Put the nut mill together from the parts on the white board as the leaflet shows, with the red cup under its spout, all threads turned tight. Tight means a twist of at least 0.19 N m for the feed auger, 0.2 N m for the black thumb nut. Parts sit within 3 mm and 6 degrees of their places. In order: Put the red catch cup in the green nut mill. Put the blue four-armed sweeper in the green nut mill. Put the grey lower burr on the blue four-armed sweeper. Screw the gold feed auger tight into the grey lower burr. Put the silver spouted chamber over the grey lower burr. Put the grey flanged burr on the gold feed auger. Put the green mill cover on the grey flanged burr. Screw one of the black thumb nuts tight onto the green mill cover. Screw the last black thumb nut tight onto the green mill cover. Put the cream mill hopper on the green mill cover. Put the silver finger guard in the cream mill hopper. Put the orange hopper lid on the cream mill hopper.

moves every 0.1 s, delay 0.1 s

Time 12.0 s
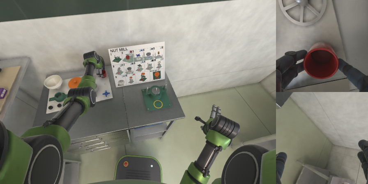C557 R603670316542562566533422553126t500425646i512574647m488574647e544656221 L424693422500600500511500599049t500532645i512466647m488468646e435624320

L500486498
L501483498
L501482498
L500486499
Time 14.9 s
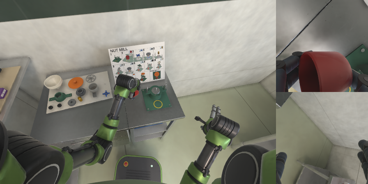C557 R603670316542562566533422553126t500425646i512574647m488574647e543656221 L495682360498600500561501579021t500518643i512479645m488480645e455656270

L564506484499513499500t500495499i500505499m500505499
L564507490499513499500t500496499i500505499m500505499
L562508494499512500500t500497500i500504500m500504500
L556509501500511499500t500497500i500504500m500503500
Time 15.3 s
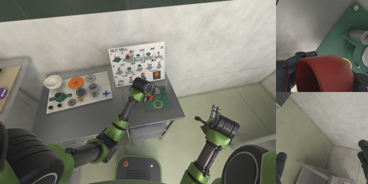C557 R603670316542562566533422553126t500425646i512574647m488574647e543656222 L518685354498600499574502568011t500512642i512484644m488486644e462654273

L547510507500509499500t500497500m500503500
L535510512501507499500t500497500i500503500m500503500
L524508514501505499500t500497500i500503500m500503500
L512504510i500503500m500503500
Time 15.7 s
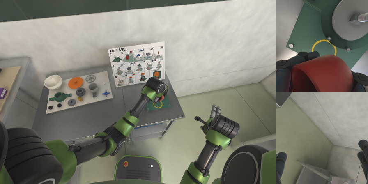C557 R603670316541562566533422553126t500425646i512574647m488574647e543656221 L536689356498600499581503558005t500510642i512487644m488489644e471650280

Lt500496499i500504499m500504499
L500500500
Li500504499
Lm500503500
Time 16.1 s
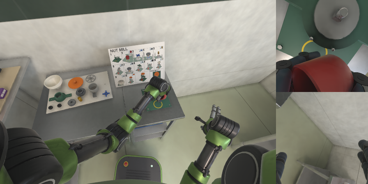C557 R603670316541562566533422553126t500425646i512574647m488574647e543656221 L540690359498600499583502556002t500509642i512489644m488490644e473648282

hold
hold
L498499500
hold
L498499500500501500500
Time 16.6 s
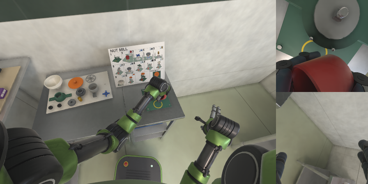C557 R603670316541562566533422553126t500425646i512574647m488574647e543656221 L540690359499600499583501556002t500509642i512489644m488490645e473648282

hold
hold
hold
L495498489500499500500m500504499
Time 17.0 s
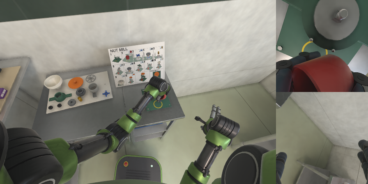C557 R603670316541562566533422553126t500425646i512574647m488574647e543656221 L540690359498600499583502556002t500509642i512489644m488490645e473648283

L490497480500497500500
L479498472500496500500
L469498472500495500500
L458501480499494501500
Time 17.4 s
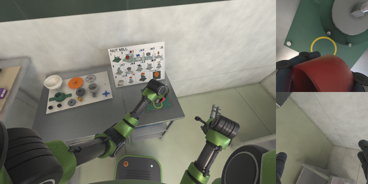C557 R603670316541562566533422553126t500425646i512574647m488574647e543656221 L535690352499600499581501559002t500509642i512489644m488490645e470651278

L451503490499492501500
L448505499499492501500
L448506505500492500500
L449507510500493500500
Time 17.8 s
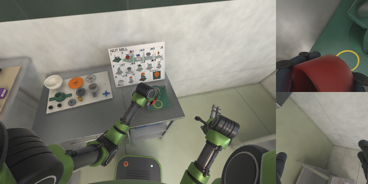C557 R603670316541562566533422553126t500425646i512574647m488574647e543656222 L519691349498600498575502566002t500509642i512489644m488490645e461656269

L450507514500492501500
L452507520499492501500
L456507525499492501500
L461506530499492501500
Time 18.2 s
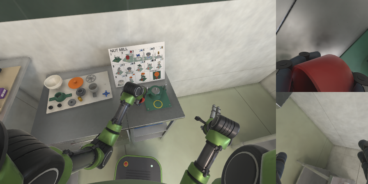C557 R603670316541562566533422553126t500425646i512574647m488574647e544656222 L501694355498600498569503573002t500509642i512489644m488490645e455657267

L466506531500493501500
L472505528500494501500
L479505523500495501500i500502500m500505498
L487507514
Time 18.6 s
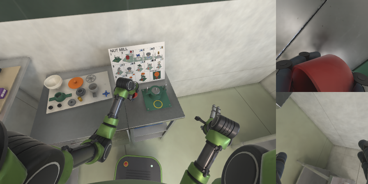C557 R603670316541562566533422553126t500425646i512574647m488574647e544656221 L489696365498600496562504578002t500509642i512489644m488490645e454656272

L494511506
L498512500
L500511499
L500507499
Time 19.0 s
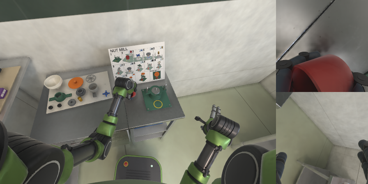C557 R603670316541562566533422553126t500425646i512574647m488574647e543656221 L487700368497600496561505579002t500509642i512488645m488491644e454655274

L500504499t500498500m500502500
Lt500499500i500501500m500501500
L500500499t500501500i500499500m500499500
Lt500502500i500498500m500498500
Lt500503500i500497500m500497500
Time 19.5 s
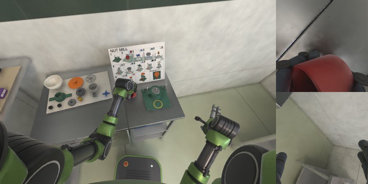C557 R603670316542562566533422553126t500425646i512574647m488574647e543656221 L487702368497600496561505579006t500510643i512487645m488489644e454655274

Lt500504500i500496500m500496500
Lt500509501i500492501m500492501
Lt500511502i500492501m500491502
Lt500508502
Lt500504502i500497501
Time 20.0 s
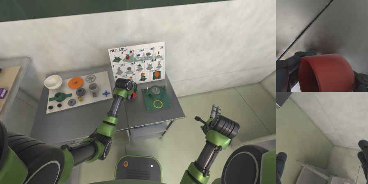C557 R603670316542562566533422553126t500425646i512574647m488574647e543656221 L487702368497600496561505579020t500519644i512480646m488482645e454655274

Lt500503502
hold
Lt500503501
Lt500504501
hold
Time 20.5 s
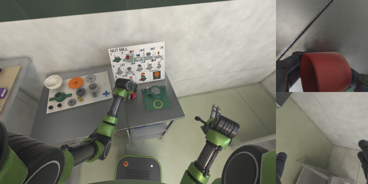C557 R603670316542562566533422553126t500425646i512574647m488574647e544656222 L487701368497600497561504579027t500522645i512477647m488479646e454655274

hold
hold
Lt500513501i500492500m500491500
Lt500514500
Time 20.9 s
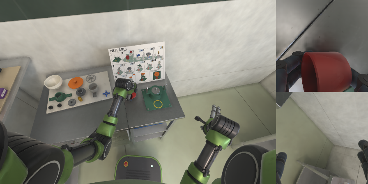C557 R603670316542562566533422553126t500425646i512574647m488574647e544656222 L487701368497600497561504579028t500523645i512477647m488479646e454655274

L500501500t500514500
Lt500510500m500497500
hold
L500501500t500503501i500501500
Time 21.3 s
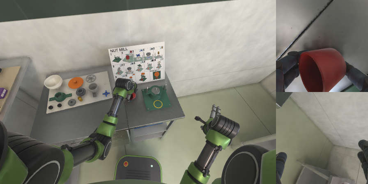C557 R603670316542562566533422553126t500425646i512574647m488574647e544656222 L487701369497600497561504579048t500535645i512470647m488470646e454655274

Li500501500
L501501500t500500501
Lt500499500
Lt500499500
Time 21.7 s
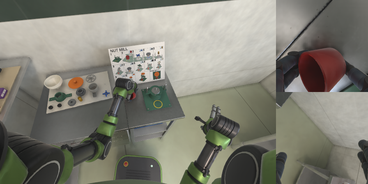C557 R603670316542562566533422553126t500425646i512574647m488574647e544656222 L487701369498600497561504579048t500535646i512470647m488470646e454655274

Lt500499500
Li500501500
Lt500495499i500504499m500504499
Lt500490498i500507499m500507499
L500501499t500492498i500505499m500505499
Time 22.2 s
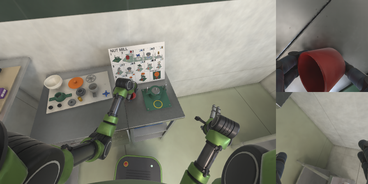C557 R603670316541562566533422553126t500425646i512574647m488574647e543656221 L487701369498600497561504579045t500533645i512471646m488472646e454655274

L501501501t500502500i500496500m500495500
L502500503t500513501i500486500m500485501
L503500504t500517502i500483501m500482501
L504500504t500517501
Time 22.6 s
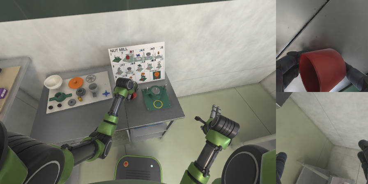C557 R603670316542562566533422553126t500425646i512574647m488574647e544656222 L488701370497600497561504579052t500534645i512466646m488466646e454655275

L504501504t500514500i500493500
L504501504t500510500
L504501504t500507500
L504501504
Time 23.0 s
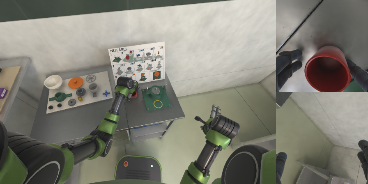C557 R603670316542562566533422553126t500425646i512574647m488574647e544656222 L489701372498600497561504579076t500549645i512456647m488456647e455654277

L503501504t500502500
L503501503t500501500
L502501502t500500501
L501500501t500499500
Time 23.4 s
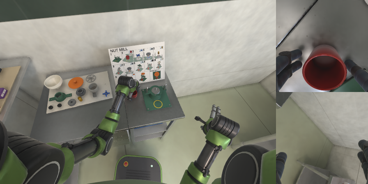C557 R603670316542562566533422553126t500425646i512574647m488574647e544656222 L491701373498600497561504579077t500550645i512456647m488456647e456654279

L500499500t500498500
L500495499501500500500t500498500
L499490498503500498500
L500486498503500497500t500498500
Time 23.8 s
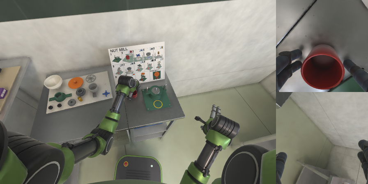C557 R603670316541562566533422553126t500425646i512574647m488574647e543656221 L491701373498600497561503579075t500548645i512456647m488456647e456653279

L499486499t500498500
L500489499
hold
hold
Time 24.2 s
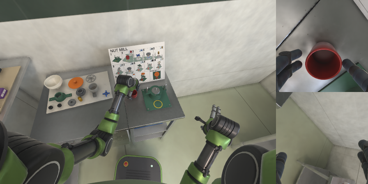C557 R603670316542562566533422553126t500425646i512574647m488574647e543656221 L491696373500600500561500579073t500546645i512456647m488456647e455654278

hold
hold
L499498500501499500500t500496500i500504500m500504500
L499497502t500495500i500505500m500505500
Lt500495500i500505500m500505500
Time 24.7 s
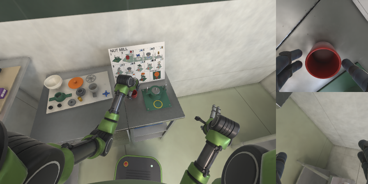C557 R603670316541562566533422553126t500425646i512574647m488574647e543656221 L491696373500600500560500580070t500544645i512457647m488457647e455654278

Lt500495500i500505500m500505500
Lt500495500i500505500m500505500
Lt500495500i500505500m500505500
Lt500495500i500505500m500505500
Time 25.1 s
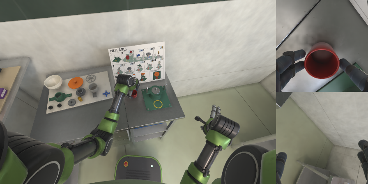C557 R603670316541562566533422553126t500425646i512574647m488574647e543656221 L491696374500600500560500580058t500538645i512463647m488463647e455654278

Lt500495500i500505500m500505500
Lt500495500i500505500m500505500
Lt500499500i500501500m500501500
Lt500496499i500503499m500503499
Lt500491498i500506499m500506499
Lt500488497i500509498m500509498
hold
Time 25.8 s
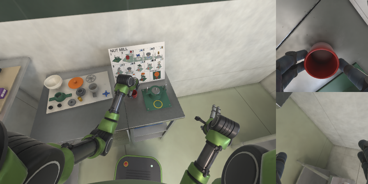C557 R603670316542562566533422553126t500425646i512574647m488574647e543656221 L491696374500600500560500580051t500534645i512466646m488467646e455654278

L499497499t500489498i500510498
L499495499
L500491499
L500487499
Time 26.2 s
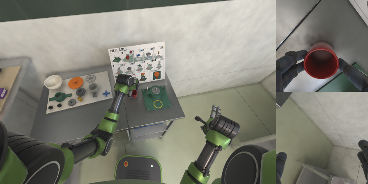C557 R603670316542562566533422553126t500425646i512574647m488574647e543656221 L491695374500600500560500580049t500533645i512466646m488467646e455654278

L500484499
L500483499
L500487499
hold
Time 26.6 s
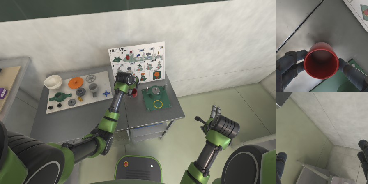C557 R603670316542562566533422553126t500425646i512574647m488574647e543656221 L491690374500600500560500580049t500533645i512467646m488467646e455654279

hold
L499499499
hold
L500499497
L503498488500502500500
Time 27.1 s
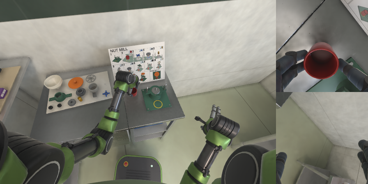C557 R603670316542562566533422553126t500425646i512574647m488574647e543656221 L491689374500600500560500580049t500533645i512467646m488467646e456653279

L507497476501504500500
L513495462501506500500
L519494454501507500500
L530494453500508500500
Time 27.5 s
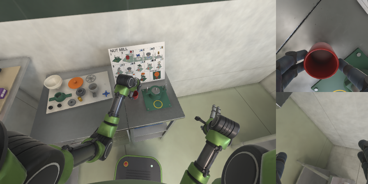C557 R603670316542562566533422553126t500425646i512574647m488574647e543656221 L494688365500600501564499577049t500533645i512467646m488467646e455655273

L540496457499509500500
L550497468499509500500
L557499479499509501500
L560501490499509500500
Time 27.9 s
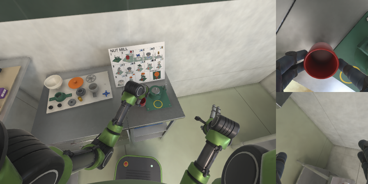C557 R603670316542562566533422553126t500425646i512574647m488574647e544656222 L509686351500600501572500569049t500533645i512467646m488467646e456657266

L559503497499510500500
L552505504499509500500
L543506510499508500500
L532507513500507500500
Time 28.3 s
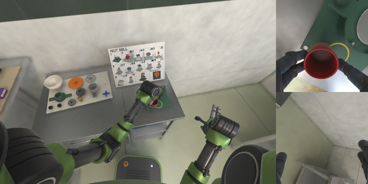C557 R603670316542562566533422553126t500425646i512574647m488574647e543656221 L529688351498600500579501561049t500533645i512467646m488467646e464654273

L522506513500505499500
L512504508501503499500
hold
hold
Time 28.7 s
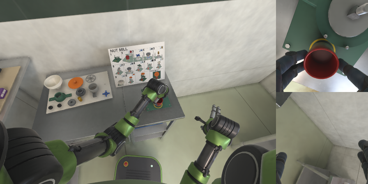C557 R603670316541562566533422553126t500425646i512574647m488574647e543656221 L537690355498600500583502556049t500533645i512467646m488467646e470651279

hold
L499499499
hold
L500500499
L500501499
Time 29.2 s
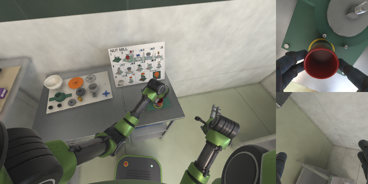C557 R603670316541562566533422553126t500425646i512574647m488574647e543656221 L537690355499600500583501556049t500533645i512467646m488467646e470651279

L500504499499500500500
L499506499
L499507499
L499507499
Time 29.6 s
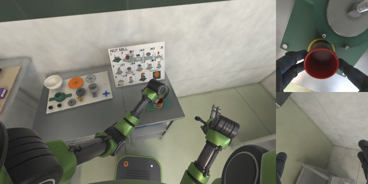C557 R603670316541562566533422553126t500425646i512574647m488574647e543656221 L537692355499600499583502556049t500533645i512467646m488467646e471651279

L499506499
L499505499
hold
hold
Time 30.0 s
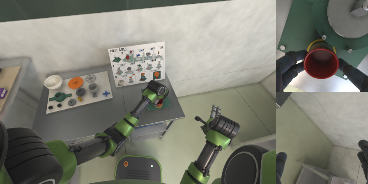C557 R603670316541562566533422553126t500425646i512574647m488574647e543656221 L537694355499600499583502556049t500533645i512467646m488467646e470651279

hold
L499500499t500495499i500505499m500505499
Lt500499500i500500501m500500501
Lt500502500i500498500m500498500
Lt500503500i500497500m500497500
Lt500504500i500496500m500496500
Lt500505500i500495500m500495500
Li500497500
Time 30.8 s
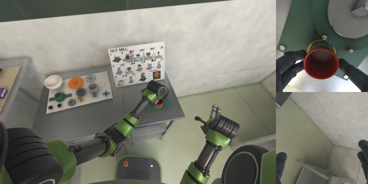C557 R603670316541562566533422553126t500425646i512574647m488574647e543656221 L537695355499600499583502556056t500536645i512464647m488464647e470651279

Li500498500
Lt500502501
Lm500499500
L499497499
L499493499
L499485499
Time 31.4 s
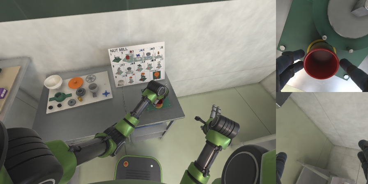C557 R603670316541562566533422553126t500425646i512574647m488574647e543656221 L537694355499600499583502556064t500541646i512460647m488461647e470651279

L499477499
L499476499
L499485499
hold
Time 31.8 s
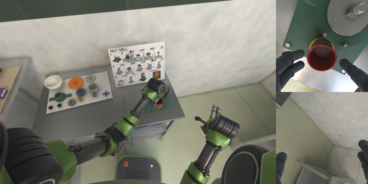C557 R603670316541562566533422553126t500425646i512574647m488574647e543656221 L537688355499600499583501556064t500541646i512460647m488460647e471650279

hold
hold
hold
Lt500505501i500495501m500495501
Lt500516502i500485502m500485502
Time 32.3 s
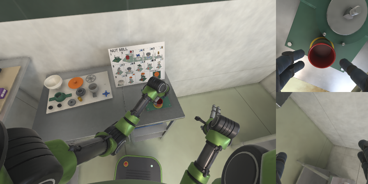C557 R603670316541562566533422553126t500425646i512574647m488574647e543656221 L537687355499600499583502556064t500541646i512460647m488460647e471650280

Lt500526501i500473501m500473501
Lt500525499i500472499m500472499
hold
Lt500511498i500490498m500490498
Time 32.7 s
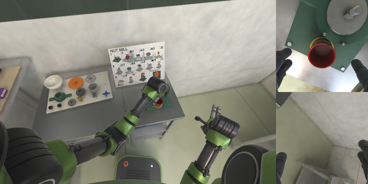C557 R603670316541562566533422553126t500425646i512574647m488574647e543656221 L537687355499600499583502556118t500567647i512433648m488433648e471650280

hold
hold
L491487497t500496500i500504500m500504500
L482474496501501499500t500488500i500512500m500512500
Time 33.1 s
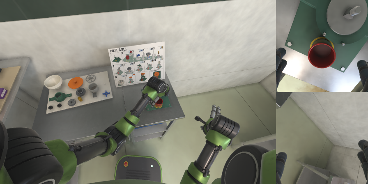C557 R603670316541562566533422553126t500425646i512574647m488574647e543656221 L537687355499600499583502556126t500575646i512427647m488427647e471650279

L468464498501499499500
L457461501500497500500t500490499i500510499m500511499
L448462504500495500500t500489499i500510499m500511499
L443465508500495500500t500489500i500511500m500511500
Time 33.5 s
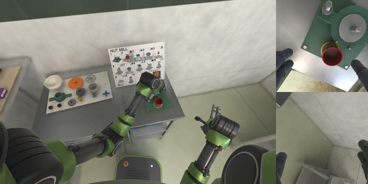C557 R603670316541562566533422553126t500425646i512574647m488574647e543656221 L526674355500600500582500557104t500562646i512441647m488441647e467652278

L439471511500494500500t500488500i500512500m500512500
L437477512500493500500t500488498i500512497m500513496
L436490513500492500500t500488494i500512493m500512492
L436503513500492500500t500487489i500513487m500513486
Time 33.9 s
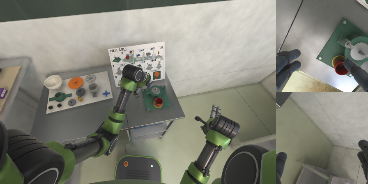C557 R603670316541562566533422553126t500425646i512574647m488574647e543656221 L504665359501600501577499564074t500547645i512455645m488457645e461653279

L437515514499492501500t500487486i500513487m500511488
L439523513499493501500t500496498i500501500m500501500
L440528514500493501500t500496499i500502500m500502500
L441531513500493501500t500498498i500500499m500499500
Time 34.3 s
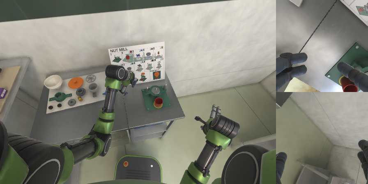C557 R603670316541562566533422553126t500425646i512574647m488574647e543656221 L482670364500600500571500571052t500535635i512466636m488466635e453654277

L442532513500493501500t500497497m500503497
L442532513500493501500t500495497i500503497m500504497
L442532513500493500500t500494498i500504499m500505498
L443532513501493500500t500503500i500498500m500498500
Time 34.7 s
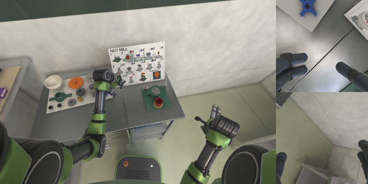C557 R603670316541562566533422553126t500425646i512574647m488574647e544656221 L461682369500600499564501577045t500531632i512469633m488470633e448655274

L447531512501494500500t500500498i500503497m500502498
L452529512501494501500t500502498i500500498m500499498
L460525510501495501500
L468520508
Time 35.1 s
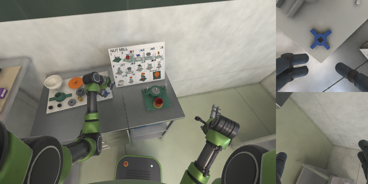C557 R603670316541562566533422553126t500425646i512574647m488574647e544656221 L442693373500600500558500581043t500530630i512471631m488471631e443655275

L481512504500498500500
L491505502
hold
hold
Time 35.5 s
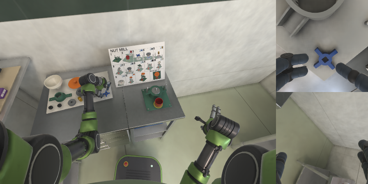C557 R603670316542562566533422553126t500425646i512574647m488574647e544656221 L436697375501600500556500583044t500531629i512470631m488470630e441655276

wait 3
L501499499
hold
hold
L501499499
hold
hold
L501504499
